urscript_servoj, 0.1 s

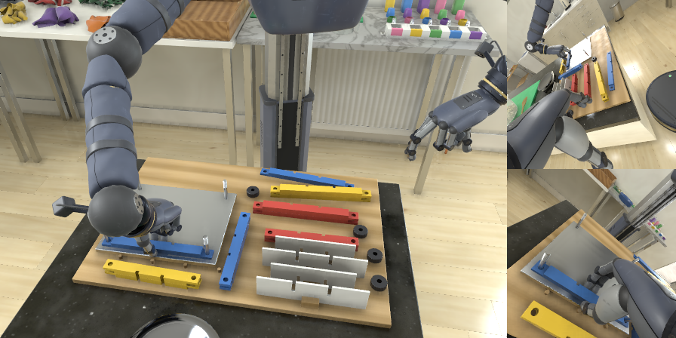R joints 62 40 -80 45 96 -104 -156, 489 -398 39, -2 0 -100, -94 34 2, 20, tips 15 29 124, 24 64 125, 6 64 125, -10 42 57, -20 38 54. L joints 57 58 -70 107 101 -62 -54, 440 180 146, 0 0 -100, 5 100 0, 96, tips 15 12 123, 24 -105 124, 6 -106 125, -10 -40 67, -21 -39 60. Torso joints 874. Base. Camera 1040 -292 635, -77 12 -62, 17 99 -2
servoj([1.0837, 0.7033, -1.3891, 0.7889, 1.6673, -1.8229, -2.7268]) # right
rq_move(203) # right
set_thumb([0.015, 0.029, 0.124]) # right
set_index([0.024, 0.064, 0.125]) # right
set_middle([0.006, 0.064, 0.125]) # right
set_ring([-0.010, 0.042, 0.057]) # right
set_little([-0.020, 0.038, 0.054]) # right
servoj([0.9907, 1.0153, -1.2208, 1.8694, 1.7592, -1.0852, -0.9509]) # left
rq_move(0) # left
set_thumb([0.015, 0.012, 0.123]) # left
set_index([0.024, -0.105, 0.124]) # left
set_middle([0.006, -0.106, 0.125]) # left
set_ring([-0.010, -0.040, 0.067]) # left
set_little([-0.021, -0.039, 0.060]) # left
set_torso([0.874])
set_base([0.000, 0.000, 0.0000])

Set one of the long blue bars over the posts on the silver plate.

servoj([1.0830, 0.7025, -1.3892, 0.7857, 1.6667, -1.8229, -2.7295]) # right
rq_move(181) # right
set_thumb([0.015, 0.025, 0.124]) # right
set_index([0.024, 0.067, 0.125]) # right
set_middle([0.006, 0.068, 0.125]) # right
set_ring([-0.010, 0.041, 0.060]) # right
set_little([-0.020, 0.038, 0.055]) # right
set_index([0.024, -0.106, 0.124]) # left
set_middle([0.005, -0.106, 0.125]) # left
